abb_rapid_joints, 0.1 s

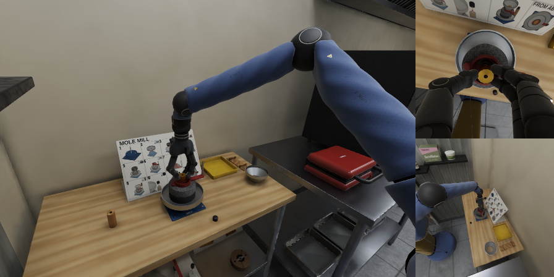R joints 128 8 -136 91 -51 37 -108, 831 -12 169, -1 -1 -100, 15 -99 0, 23, tips 0 -24 176, 15 21 178, -15 23 179. Torso joints 623. Base. Camera 146 287 666, 78 -49 -39, -51 -86 5
MoveAbsJ [128.4,8.2,-135.6,91.0,-50.9,37.5,-108.3], vmax, fine, tool0;
g_MoveTo 23.1;
Set_thumb [0.0,-23.7,176.3];
Set_index [15.2,21.3,177.6];
Set_middle [-15.2,22.5,178.5];
Set_torso [622.9];
Set_base [0.0,0.0,0.0];

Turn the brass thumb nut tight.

MoveAbsJ [126.1,10.1,-131.2,90.1,-56.3,35.6,-84.0], vmax, fine, tool0;
g_MoveTo 8.4;
Set_thumb [0.0,-11.7,172.3];
Set_index [15.2,14.3,175.6];
Set_middle [-15.2,9.7,174.4];
